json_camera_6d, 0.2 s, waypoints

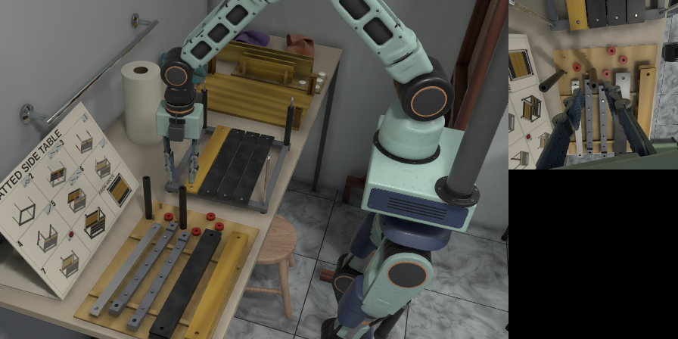R -172 8 1340, -6 77 63, 99 10 -4, 36. Camera 1049, 7 -77 -63
{"arm": {"position": [-0.172, 0.008, 1.340], "rotation": [0.094, -0.625, 0.775, 0.994, 0.104, -0.037], "gripper": 0.036}}

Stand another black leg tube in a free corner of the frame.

{"arm": {"position": [-0.172, 0.013, 1.344], "rotation": [0.093, -0.622, 0.777, 0.994, 0.108, -0.032], "gripper": 0.036}}
